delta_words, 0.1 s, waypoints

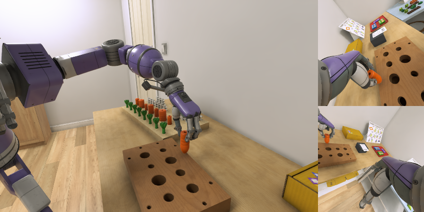R -315 108 296, 0 100 0, 84 0 -55, 96, tips 15 -12 123, 21 106 124, 4 106 125, -13 107 122. L 69 268 485, 0 100 1, -61 0 79, 23, tips 16 -27 124, 24 -64 125, 6 -65 125, -10 -42 56. Base. Camera 391, -2 32 95, 100 5 0

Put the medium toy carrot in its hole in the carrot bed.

R right 0 tipaway 0 L right 1 up 4 near 64 cw 2 close 14t501486497i499508498m500508497r500499499 B500500500
